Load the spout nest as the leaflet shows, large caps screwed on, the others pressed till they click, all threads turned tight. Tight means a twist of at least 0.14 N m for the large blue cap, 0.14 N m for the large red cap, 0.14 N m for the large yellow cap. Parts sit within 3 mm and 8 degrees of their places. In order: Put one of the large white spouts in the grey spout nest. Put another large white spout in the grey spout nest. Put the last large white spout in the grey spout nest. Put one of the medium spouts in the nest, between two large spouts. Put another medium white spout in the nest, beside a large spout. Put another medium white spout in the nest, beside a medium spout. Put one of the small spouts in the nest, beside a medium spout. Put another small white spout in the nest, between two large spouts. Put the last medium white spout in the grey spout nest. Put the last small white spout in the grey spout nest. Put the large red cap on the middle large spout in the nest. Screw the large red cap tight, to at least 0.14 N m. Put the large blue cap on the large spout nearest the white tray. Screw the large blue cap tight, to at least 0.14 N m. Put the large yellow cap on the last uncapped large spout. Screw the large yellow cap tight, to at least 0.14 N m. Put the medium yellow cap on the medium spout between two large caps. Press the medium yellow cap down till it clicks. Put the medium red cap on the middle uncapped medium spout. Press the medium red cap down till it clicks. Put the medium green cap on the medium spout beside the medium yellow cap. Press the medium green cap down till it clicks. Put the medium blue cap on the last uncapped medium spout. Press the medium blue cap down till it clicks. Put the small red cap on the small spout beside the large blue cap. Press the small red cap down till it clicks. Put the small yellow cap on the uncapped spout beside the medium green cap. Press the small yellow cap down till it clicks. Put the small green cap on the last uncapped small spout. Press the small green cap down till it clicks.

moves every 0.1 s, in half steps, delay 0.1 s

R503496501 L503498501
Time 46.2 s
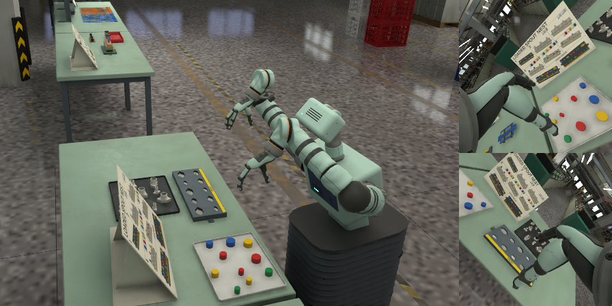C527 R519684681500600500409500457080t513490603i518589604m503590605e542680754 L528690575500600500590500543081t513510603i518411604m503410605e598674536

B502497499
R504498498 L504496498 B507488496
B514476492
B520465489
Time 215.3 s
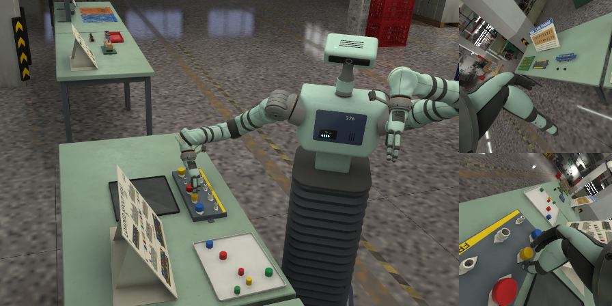C527 R475747662499600500533500405032t513517605i518561605m503561605e516711735 L621644551500600500520500598081t513510603i518411604m503410605e693620600

R503516501
R504516498
R503518501
R501522502m500502501
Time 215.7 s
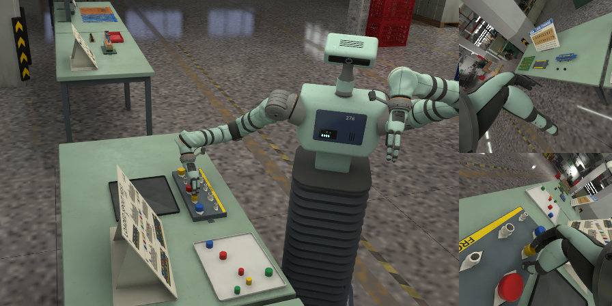C527 R475750662499600499533499405031t513517605i518560605m503560604e517713734 L621644551500600500520500598081t513510603i518411604m503410605e693620600

R499522503i499503501m500503502
Ri499505501m501504502
Ri500506502m501505503
Ri500506502m501506503
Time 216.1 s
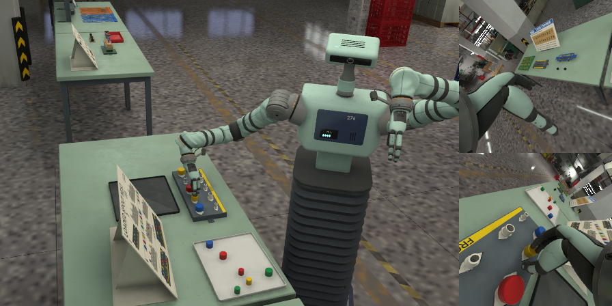C527 R476750662499600498533498405030t513516605i518559604m503559604e517714733 L622644552500600500520500598081t513510603i518411604m503410605e693620600

Ri500507502m501507503
hold
R499520503t500498500i500510502m501510503
R499510503t500492500i499517501m501517502
R500496500t500491500i499521501m501521502
R511478474i500521500m501520501
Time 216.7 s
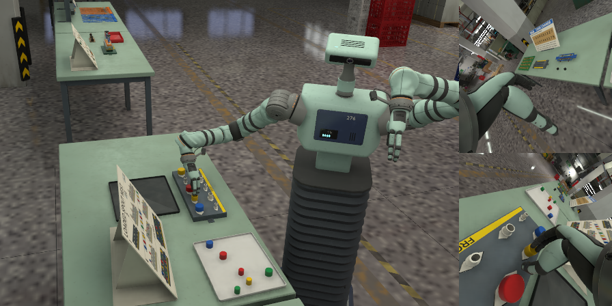C527 R475750663499600498533499405040t513513605i517565606m504566605e517713734 L622644552500600500520500598081t513510603i518411604m503410605e693621600

R522462445i500507499m500513500
R534466421i501495500m499497500e473504461
R541480402i501492500m499491499
R545490395i500494500m499490499
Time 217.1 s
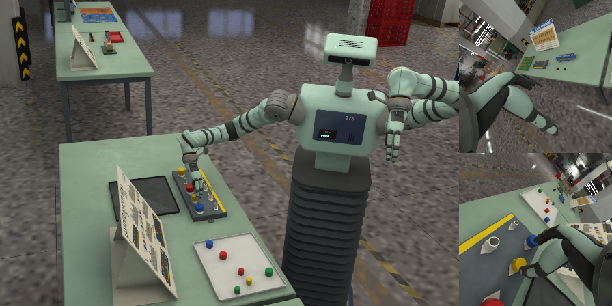C527 R480745648499600500533500405058t513507605i518576605m504579606e510714726 L621644551500600500520500598081t513510603i518411604m503410605e693620600

R544496393i500497500e475520426
R542496393e480522417
R544496393i500499500e483520414
R544496393e488518410
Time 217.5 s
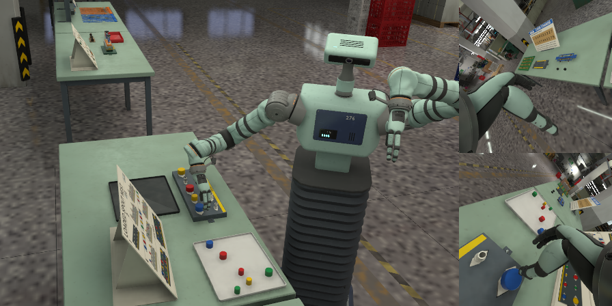C527 R489744624499600500533501405052t513507605i518572605m503572605e505717708 L621644551500600500520500598081t513510603i518411604m503410605e693620600

R544494393e495516405
R546494394e502512402
R546498394e508510399
R545502395e516510398
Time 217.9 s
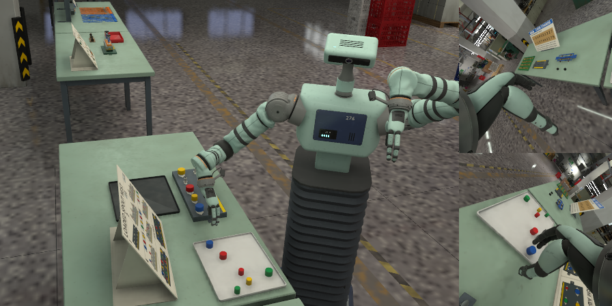C527 R498744600499600501533501405052t513507605i518571605m503572605e504720686 L621644551500600500520500598081t513510603i518411604m503410605e693620600

R542508398e525508400
R536520411
R530532431
R519534462
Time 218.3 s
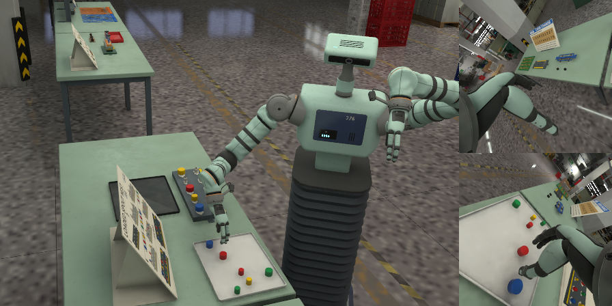C527 R506748578499600501533501405052t513507605i518571605m503572605e509721668 L621644551500600500520500598081t513510603i518411604m503410605e693620601

R508526488
R504514498
hold
hold
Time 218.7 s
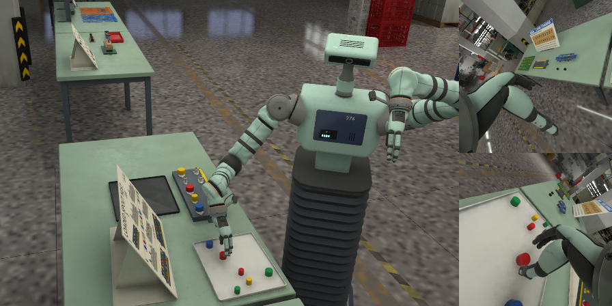C527 R508754575499600500533500405052t513507605i518571605m503572605e511722666 L621644552500600500520500598081t513510603i518411604m503410605e694620601

hold
R501510502500502500500t500505500i500495500m500495500
R498522501499504498500
R498526501i500495500m500495500
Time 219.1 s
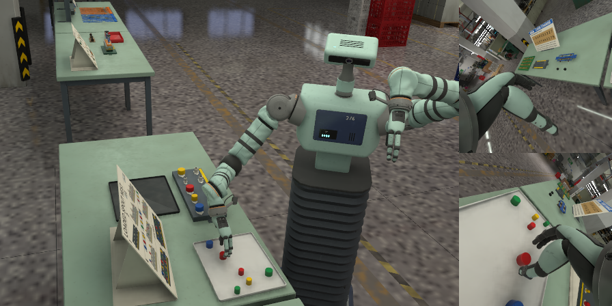C527 R507756574499600500532500405047t513509605i518569605m503569605e512723667 L621644551500600500520500598081t513510603i518411604m503410605e693620601

R499522503t500504500i500495500m500495500
R502512504t500504500i500495500m500495500
Rt500504500i500495500m500495500
Rt500504500i500495500m500495500
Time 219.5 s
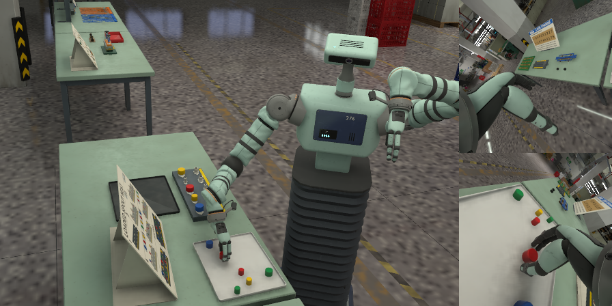C527 R507760575500600500531500405036t513514605i518563605m503563605e513724667 L621644551500600500520500598081t513510603i518411604m503410605e693620601

Rt500504500i500495500m500495500
Rt500504500i500495500m500495500
Rt500505500i500495500m500495500
Rt500505500i500495500m500495500
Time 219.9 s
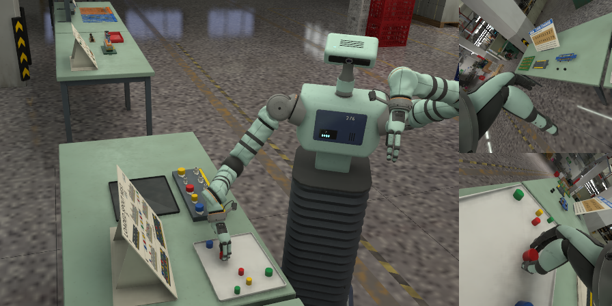C527 R507760575500600499531500405027t513518605i518558605m503558605e513724667 L621644551500600500520500598081t513510603i518411604m503410605e693620601

Rt500505500i500495500m500495500
Rt499500500m500498500
Rt500505499i500497499m500500499
Rt500508498i500496498m500499499
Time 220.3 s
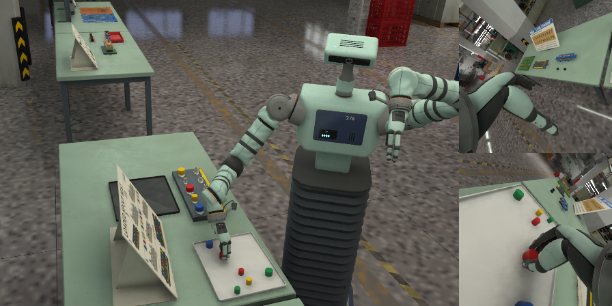C527 R507760575500600499531500405021t513520605i518553606m503554606e513724667 L621644551500600500520500598081t513510603i518411604m503410605e693620601

R501496502t501509498i500497499
R501484502t501509498i500495499m500497499
R500466504
R497444519
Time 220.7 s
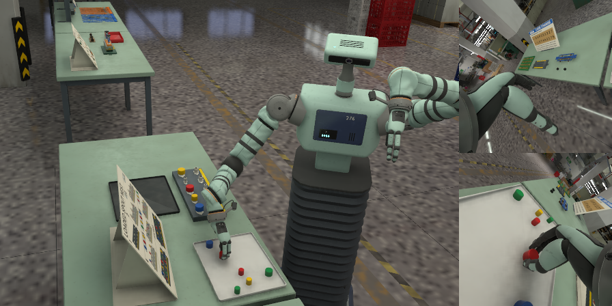C527 R507758575500600499531500405020t513522604i518554606m503555605e512723667 L621644551500600500520500598081t513510603i518411604m503410605e693620601

R494432542e475490528
R484446576e474496561
R477468605e473498591
R474484619e480496606
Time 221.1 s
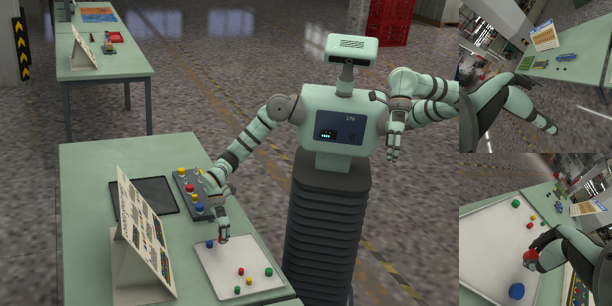C527 R504747587499600499531499405020t513522604i518553606m503554605e506722681 L621644551500600500520500598081t513510603i518411604m503410605e693620601

R473494622e490494610
R472498620e501490610
R474498619e509486609
R475498621e515482609
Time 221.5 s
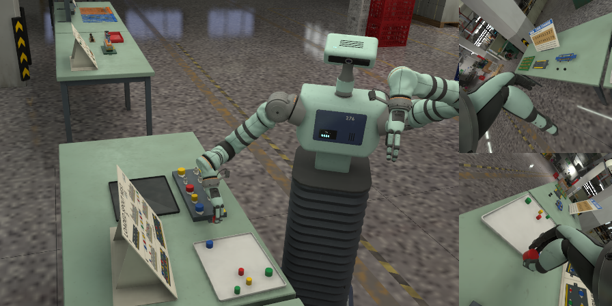C527 R498745614499600499531499405020t513522604i518553606m503554605e507720707 L621644552500600500520500598081t513510603i518411604m503410605e693620600

R475498621e524480603
R473498622e530476598
R473498622e537474593
R475498621e543474586
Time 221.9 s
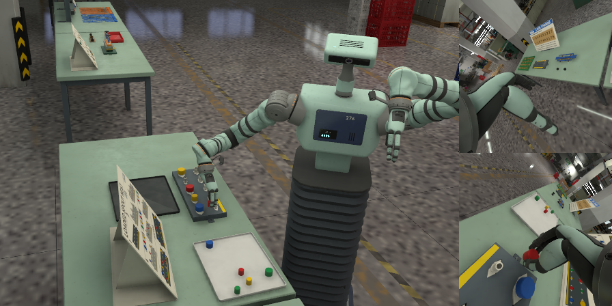C527 R493745640500600499531499405020t513522604i518553606m503554605e514715729 L621644551500600500520500598081t513510603i518411604m503410605e693620600

R473500622e544470579
R473498622e545470570
R473498622e546470563
R473500622e544470553
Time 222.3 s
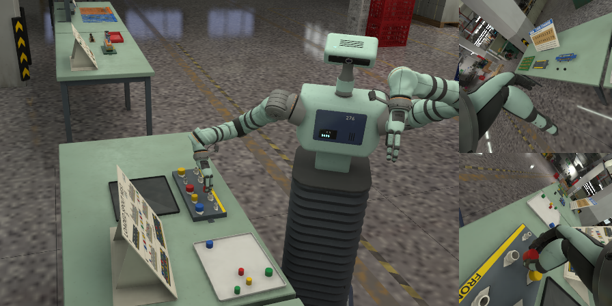C527 R487745667500600499531499405020t513522604i518553606m503554605e525709745 L621644551500600500520500598081t513510603i518411604m503410605e693620600

R474500619e541470546
R477500611e533472536
R480504597
R485508567
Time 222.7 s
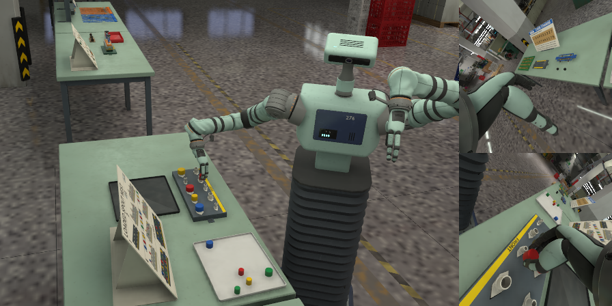C527 R482746691500600499531499405020t513522604i518553606m503554605e533703753 L621644552500600500520500598081t513510603i518411604m503410605e693620600

R492510538
R499504518
R500498506t502508498
hold
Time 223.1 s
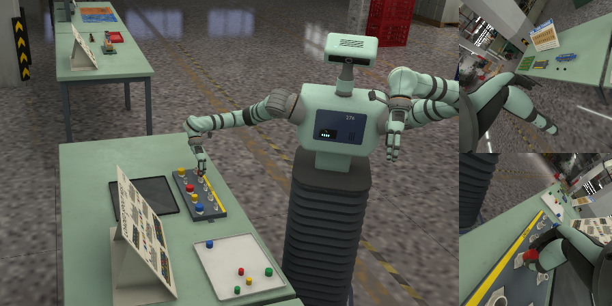C527 R480748699500600499531499405020t513522604i518553606m503554605e534703754 L621644552500600500520500598081t513510603i518411604m503410605e693620600

hold
R504504500
R506510500503500501500t501506499
R504514498t500505500i499496499m501498500
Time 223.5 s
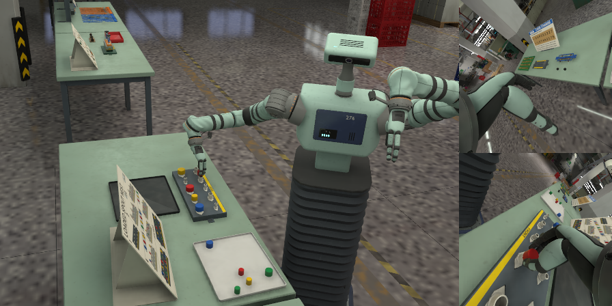C527 R481749699500600500531500405019t514522604i518554606m503554605e535704753 L621644552500600500520500598081t513510603i518411604m503410605e693620600

R502516499
R503514501t500506499
R503510501
R503506501
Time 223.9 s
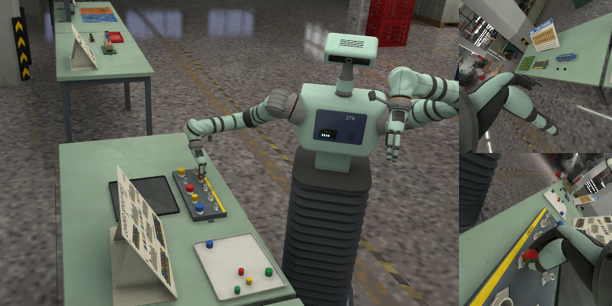C527 R481753699500600501531501405020t514521605i517554606m504554605e535705752 L621644551500600500520500598081t513510603i518411604m503410605e693620600

hold
Rt500507498
Ri500495498m500497499
Rt500506499i500496499m500498499
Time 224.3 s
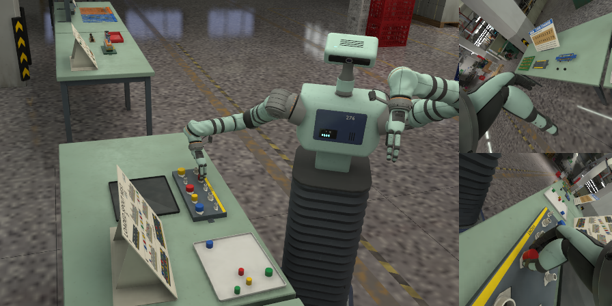C527 R481754699500600501531501405020t513521605i517554606m504554605e535706752 L621644552500600500520500598081t513510603i518411604m503410605e693620600

Rt500502500i500499500m500499500
Rt500499500i500501500m500501500
R501496502t500499500i500502500m500502500
R501492502t500498500i500502500m500503500
R503476501t500498500i500503500m500503500
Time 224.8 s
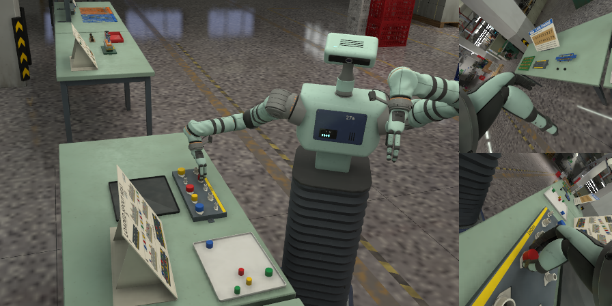C527 R481753699500600501531501405023t513520605i518555606m504556605e535706752 L621644551500600500520500598081t513510603i518411604m503410605e693620600

R501462502t500495500i500507500m500506500
R499464507t500497500
R497476514
R493488525e502496504
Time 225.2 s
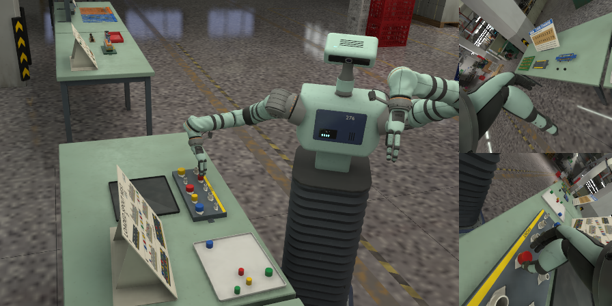C527 R480747700499600501531501405032t513516605i518561606m504561605e534701755 L621644551500600500520500598081t513510603i518411604m503410605e693620600

R491498530t500501500
R495508519
R499514507
R501516502500500500500
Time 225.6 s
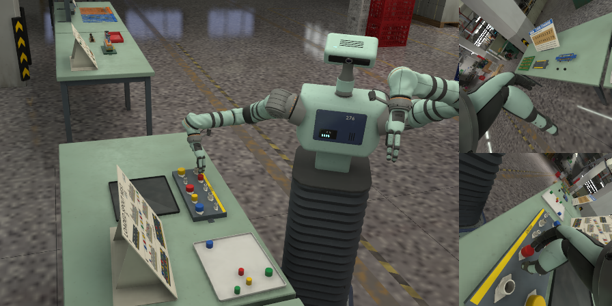C527 R479748704500600500531500405033t513517605i518562606m504562605e535702754 L621644552500600500520500598081t513510603i518411604m503410605e693620600

R502516499
R504518498
R503522501
R499522503m499503501
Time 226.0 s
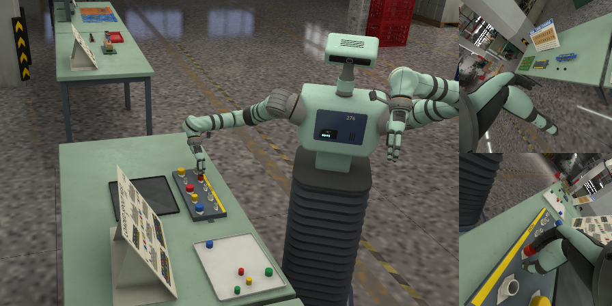C527 R479750704500600499531499405030t513517605i518560605m504560604e535703754 L622644551500600500520500598081t513510603i518411604m503410605e693620600

hold
Ri501504501m500505502
Rm500505502
Ri501505502m500506503
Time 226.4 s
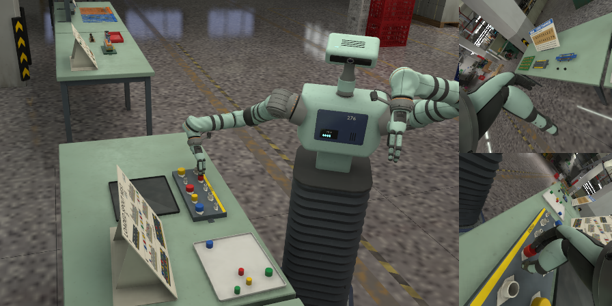C527 R479750703500600498531499405030t513517605i518559604m504559604e535704753 L622644551500600500520500598081t513510603i518411604m503410605e693620600

Ri501506502
R500520504t500499500i501507502m500508503
R500512504t500493499i501514501m500515502
R499498503t500490500i501519501m500519502
R510480478i501520500m500520501
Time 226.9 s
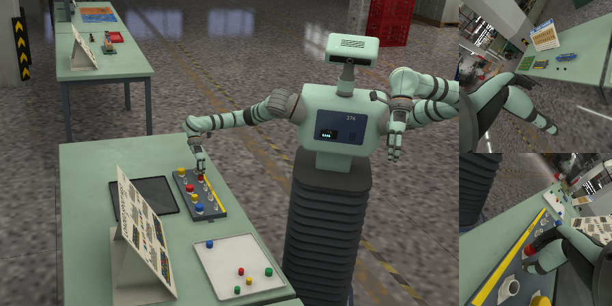C527 R479750704500600499531499405044t513512604i518569606m504568605e535703754 L621644552500600500520500598081t513510603i518411604m503410605e693620600

R525464451i500511499m500515500
R539466423i500497500m500499500e493504494
R549478404i499493500m500492499e488520481
R551488394i499493500
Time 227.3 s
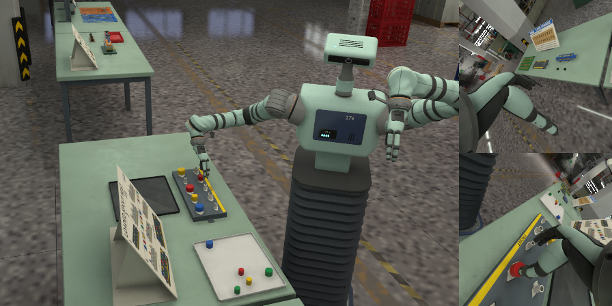C527 R486744688499600501531501405056t513507605i518575605m503577606e533704753 L621644552500600500520500598081t513510603i518411604m503410605e693620600

R552496391
R551498394i500498500m500498500e472532460
R551496394e466536451
R552496391e462536445
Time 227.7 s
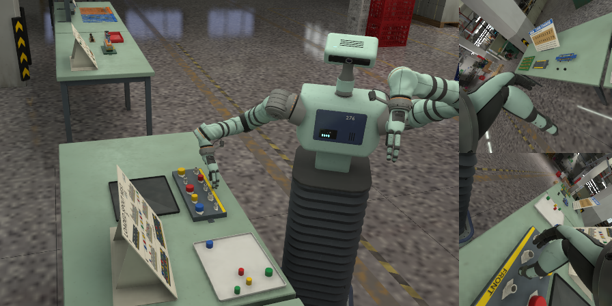C527 R497744664500600501531501405052t513507605i518571605m504572605e526710744 L621644551500600500520500598081t513510603i518411604m503410605e693620600

R553496393e460534435
R553494393e460534426
R553496393e461534417
R553496393e463534407
